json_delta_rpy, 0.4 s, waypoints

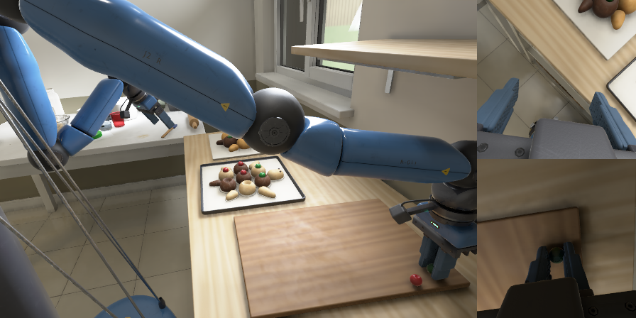R 526 -638 29, 2 -2 -100, -55 -83 0, 20. L 438 251 173, 52 5 -85, 10 -100 0, 94. Base. Camera 12 -675 459, 59 68 -43, 74 -67 -6

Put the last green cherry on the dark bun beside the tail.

{"right": {"position": {"x": 0.1, "y": 0.1, "z": 4.7}, "rotation": {"roll": 0.1, "pitch": 0.1, "yaw": 0.0}, "grip": 0.19}, "left": {"position": {"x": -0.1, "y": 0.1, "z": 0.0}}, "base": {"forward": 0.0, "left": -0.1, "turn_left": 0.0}}
